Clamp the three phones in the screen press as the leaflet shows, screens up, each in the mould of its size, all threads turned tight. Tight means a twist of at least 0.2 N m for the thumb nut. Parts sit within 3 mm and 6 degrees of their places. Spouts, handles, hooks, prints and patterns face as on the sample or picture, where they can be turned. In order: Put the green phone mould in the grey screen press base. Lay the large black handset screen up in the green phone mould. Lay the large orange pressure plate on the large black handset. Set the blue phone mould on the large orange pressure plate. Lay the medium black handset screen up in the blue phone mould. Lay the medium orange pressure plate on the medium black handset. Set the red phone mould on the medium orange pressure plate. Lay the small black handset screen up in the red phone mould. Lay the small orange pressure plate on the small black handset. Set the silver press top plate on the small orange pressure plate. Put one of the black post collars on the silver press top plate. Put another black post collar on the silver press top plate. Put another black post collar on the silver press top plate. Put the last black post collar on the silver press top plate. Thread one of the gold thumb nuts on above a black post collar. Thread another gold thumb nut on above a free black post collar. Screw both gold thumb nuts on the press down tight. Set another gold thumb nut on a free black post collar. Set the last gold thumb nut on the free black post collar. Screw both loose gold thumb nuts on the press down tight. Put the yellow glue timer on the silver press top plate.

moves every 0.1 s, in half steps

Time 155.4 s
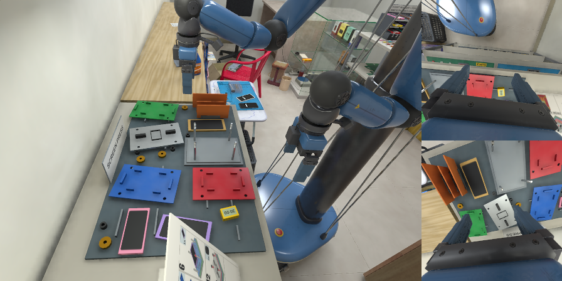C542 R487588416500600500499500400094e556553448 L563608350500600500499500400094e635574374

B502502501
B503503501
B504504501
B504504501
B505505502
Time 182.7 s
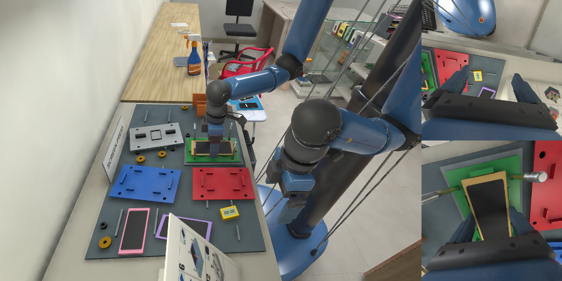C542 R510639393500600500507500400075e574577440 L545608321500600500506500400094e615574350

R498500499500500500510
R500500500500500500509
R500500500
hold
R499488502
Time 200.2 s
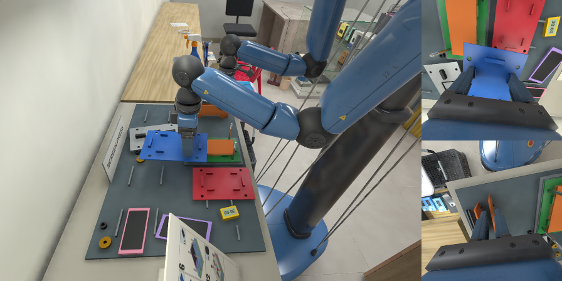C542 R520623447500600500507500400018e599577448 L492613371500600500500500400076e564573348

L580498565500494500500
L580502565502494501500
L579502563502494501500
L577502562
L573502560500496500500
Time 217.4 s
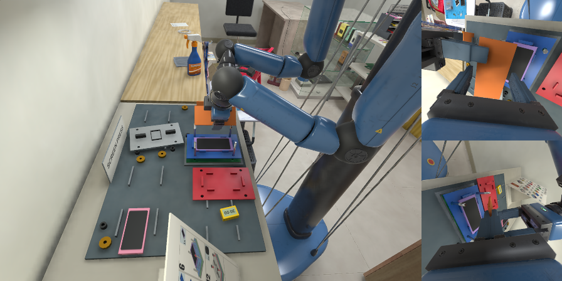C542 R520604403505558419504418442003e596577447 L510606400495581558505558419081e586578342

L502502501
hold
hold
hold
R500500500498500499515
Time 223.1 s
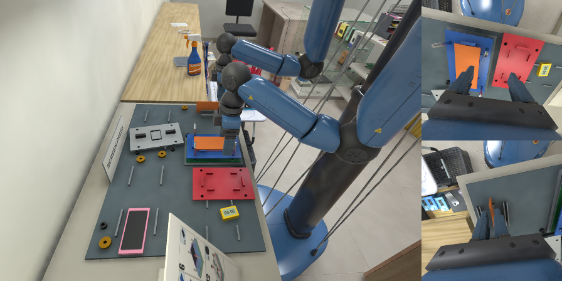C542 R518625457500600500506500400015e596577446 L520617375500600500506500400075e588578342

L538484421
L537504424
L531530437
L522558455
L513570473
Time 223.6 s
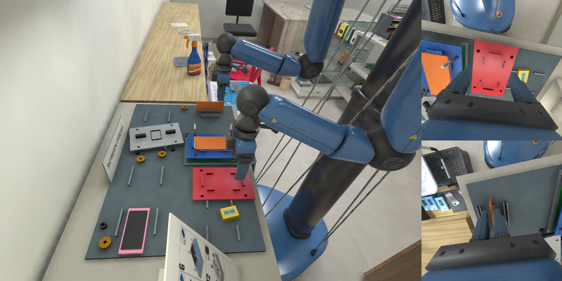C542 R518625457500600500506500400015e596577446 L528625358500600500506500400082e603577337

L505566489
L501546498
L500520500
L500504500
L500500500
hold
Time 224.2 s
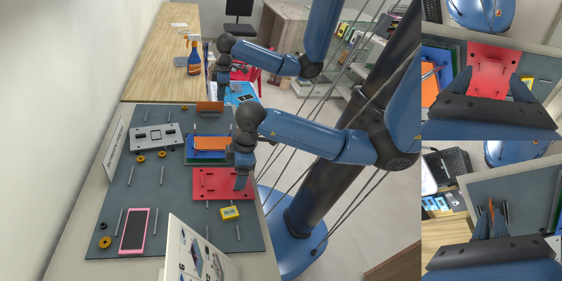C542 R517625457500600500506500400015e596577446 L528633357500600500506500400082e605577337

hold
hold
hold
L500512500
L500526500
L502526501
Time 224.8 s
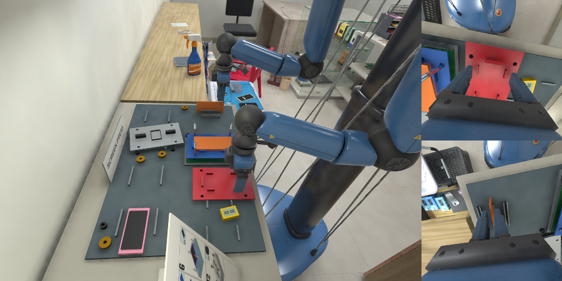C542 R517625457500600500506500400015e596577446 L528637357500600500506500400082e605577337

L500518500
L500514500
L500512500
L500508500
L500502500
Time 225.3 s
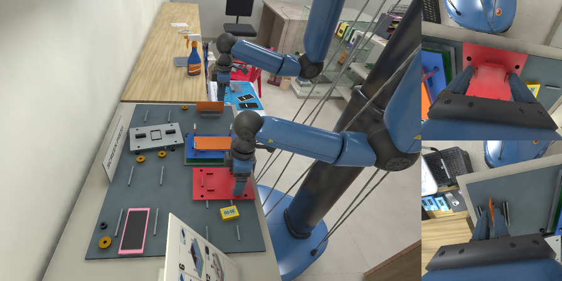C542 R517625457500600500506500400015e596577446 L528640357500600500506500400082e605577337

hold
L500500500500500500476
hold
hold
hold
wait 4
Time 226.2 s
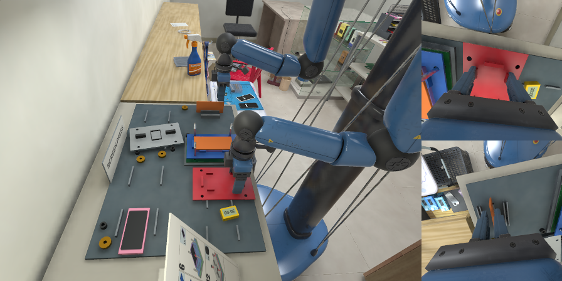C542 R517625457500600500506500400015e596577446 L528640357500600500506500400068e605577337

L500486500
L500468500
L499444502
L500422504
L497412516
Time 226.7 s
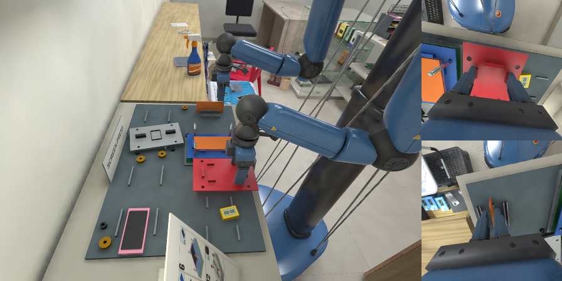C542 R517625457500600500506500400015e596577446 L528629358500600500506500400068e605577337

L494414530
L489430550500498500500
L484450570
L480474586
L479492594
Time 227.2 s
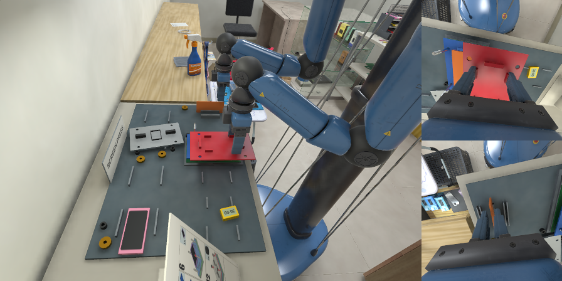C542 R517625457500600500506500400015e596577446 L524613376501600499507499400068e593578340

L481500595
L481504589
L487510567
L492512545
L494508522
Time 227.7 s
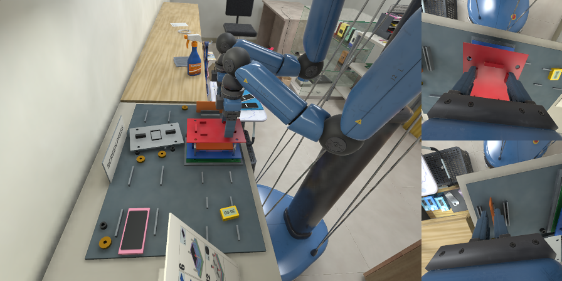C542 R517625458500600500506500400015e596577446 L520615394501600499507499400068e582577348

hold
hold
hold
L502498501
hold
L500498500501500503500
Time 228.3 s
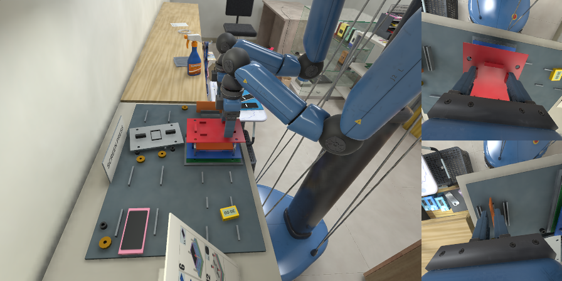C542 R517625457500600500506500400015e596577446 L520616395501600500507500400068e582577348

hold
hold
hold
L500502500
L500508500
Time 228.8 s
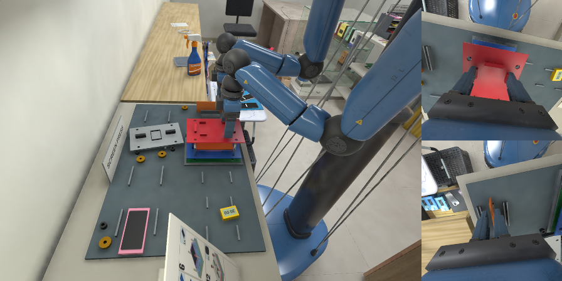C542 R517625457500600500506500400015e596577446 L520616394500600500507500400068e582577347

L500510500
L500508500
L500506500
L500506500
hold
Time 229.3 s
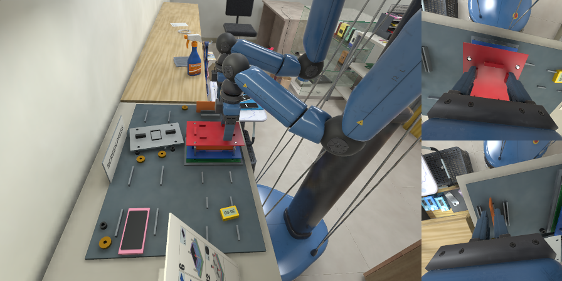C542 R517625457500600500506500400015e596577446 L520619394500600500507500400068e582577347

hold
hold
L500518500
L500538500
L500540500
L500534500
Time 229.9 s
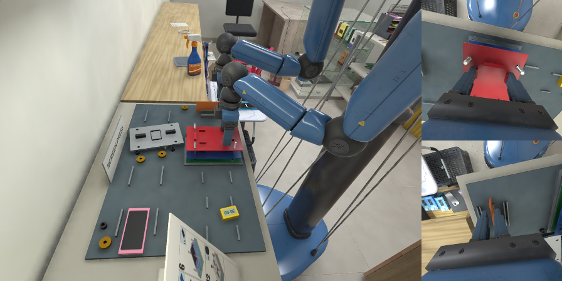C542 R517625457500600500506500400015e596577446 L520626394500600500507500400068e583577347

L500524500
L500516500
hold
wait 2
L501500498500500500510
L501500498500500500508
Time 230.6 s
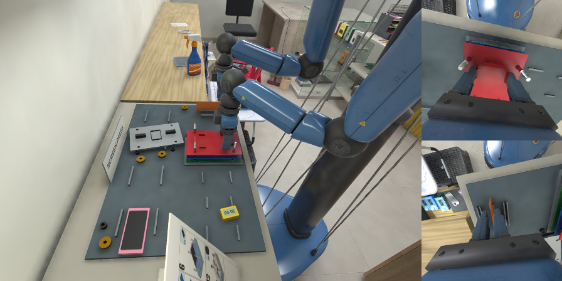C542 R517625457500600500506500400015e596577446 L520630394500600500507500400068e584577346

hold
hold
hold
hold
L500496500
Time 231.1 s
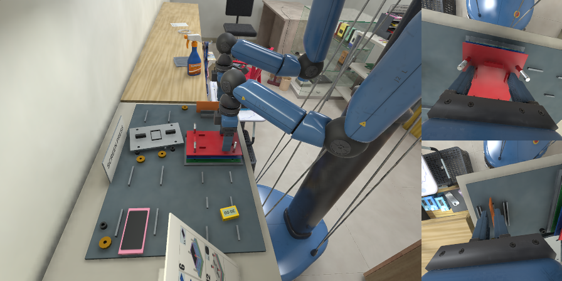C542 R517625457500600500506500400015e596577446 L520630394500600500507500400076e584577346

L502472501
L498444499500498500500
L488436488500490500500
L476444471500482500500
L459462447500470500500
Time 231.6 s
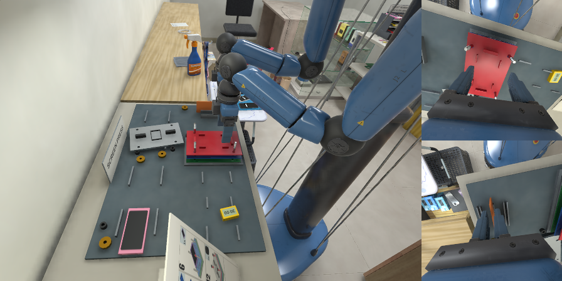C542 R518625457500600500506500400015e596577446 L516617390500600501517501401076e582577347

L442482427498458499488
L435498418498454499500
L434506417500452500500
L434512417500452500500
L434516417498454499500
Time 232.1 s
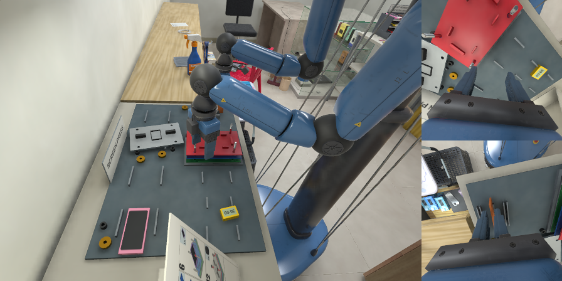C542 R517625457500600500506500400015e596577446 L498617367501600501558500419064e574576346

L435518418497454501500
L435520418499452502500
L434522417499452502500
L434522417499454502500
L435522419499454502500
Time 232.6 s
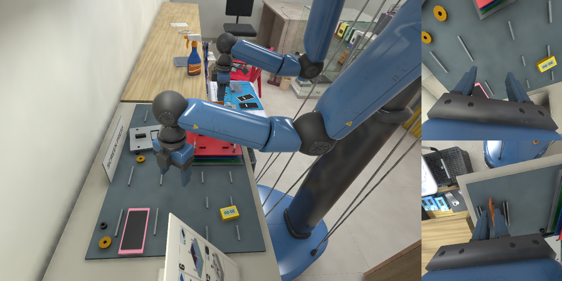C542 R517625457500600500506500400015e596577446 L480623344500600501588500452064e561573342

L435522419500454500500
L435522419498454499500
L435522419497454501500
L437522423499456502500
L445522431499460502500
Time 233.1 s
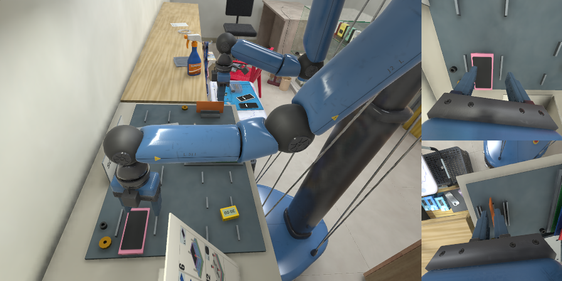C542 R517625457500600500506500400015e596577446 L464629324501600500600499490064e543563334

L462530450499470502500
L477538473499482502500
L491526491499492502500
L498508499
hold
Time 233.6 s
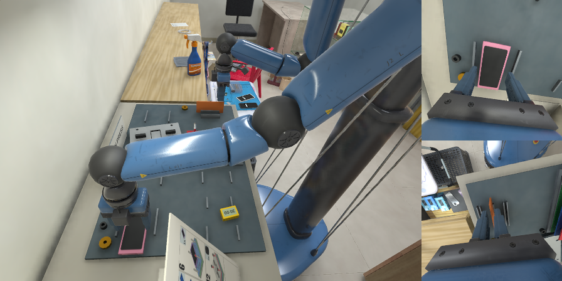C542 R517625457500600500506500400015e596577446 L458636316500600500600500507064e535557330

hold
L500500500
hold
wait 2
L502512501
L502526501
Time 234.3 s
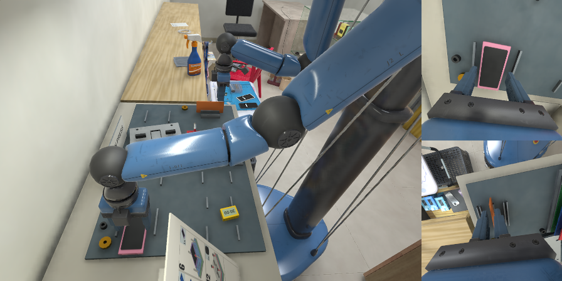C542 R517625457500600500506500400015e596577446 L458637316500600500600500506064e534557330

L500526500
L500518500
L500514500
L500512500
L500508500
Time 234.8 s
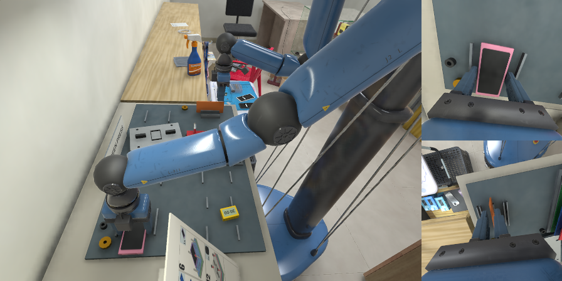C542 R517625457500600500506500400015e596577446 L458642316500600500600500506064e532555330

hold
hold
L503500499500500500489
hold
hold
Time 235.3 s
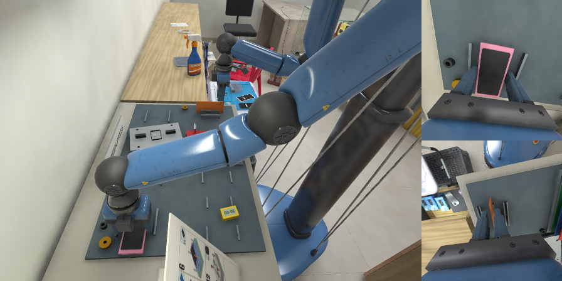C542 R517625457500600500506500400015e596577446 L458643316499600500600501506060e532555330

hold
hold
L500498500
L500498500500500500494
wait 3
L500484500
L502468505500502500500
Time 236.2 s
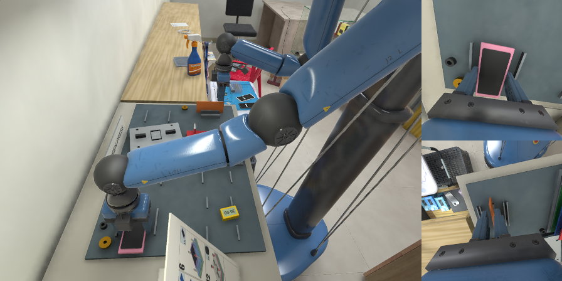C542 R517625457500600500506500400015e596577446 L458641316500600500600500506059e533555330

L514456522500512500500
L530448543501526498500
L545450564500536500500
L553458579500542500500
L556464585499546497500
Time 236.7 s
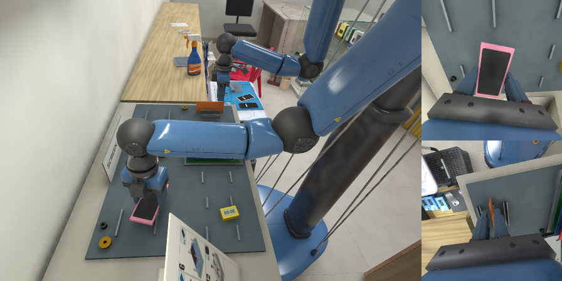C542 R517625457500600500506500400015e596577446 L469628332499600500597501476059e547566336

L556468585501548498500
L556470585501546498500
L557470583501546498500
L557468583500546500500
L556468585500546500500
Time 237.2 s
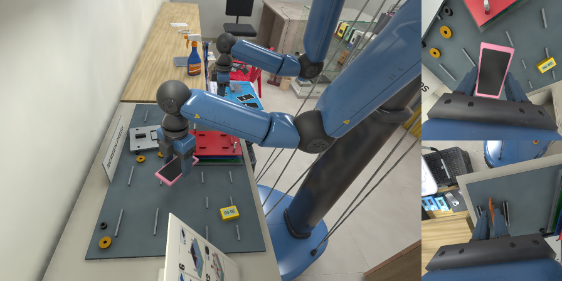C542 R517625457500600500506500400015e596577446 L484619355499600500577500437059e562573344

L556470585501546498500
L556470585501546498500
L556468585501546498500
L556470585500546500500
L556474587502546501500
